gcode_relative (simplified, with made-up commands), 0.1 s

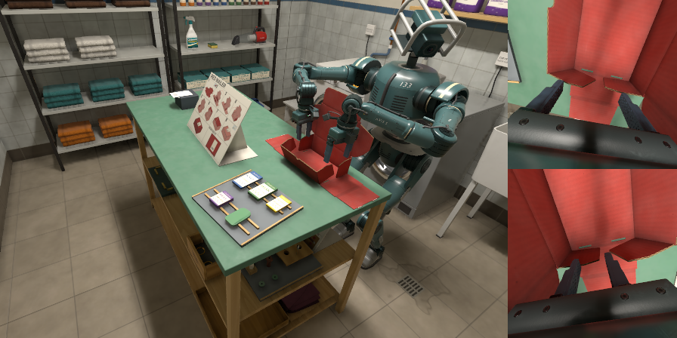R 490 -110 89, -6 2 -100, 100 0 -6, 42. L 522 122 116, 7 0 -100, -100 0 -7, 95. Base. Camera 1299 750 697, -44 -69 -57, -85 52 4

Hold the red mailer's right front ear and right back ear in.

T1 G91 G1 X0.0 Y0.0 Z0.0 A0.0 B0.0 C0.0 S42.0
T2 G91 G1 X-0.1 Y-0.4 Z-0.9
